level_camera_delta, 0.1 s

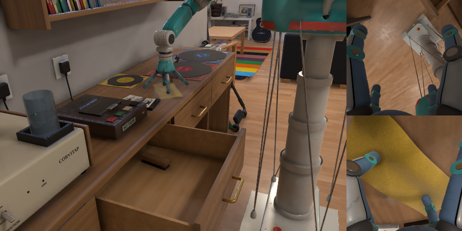R -45 443 1270, -1 100 -1, 18 -1 -98, 93, tips 0 -53 123, 95 0 110, 0 53 123, -95 0 110. L 344 17 755, 0 100 0, -92 0 40, 126, tips 0 73 123, 73 0 123, 0 -73 123, -73 0 123. Camera 623, -1 42 91, 100 3 0

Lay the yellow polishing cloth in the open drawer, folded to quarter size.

R503503497500481499498t500502500i502500499m500499501r499500499 L499500500500500500500
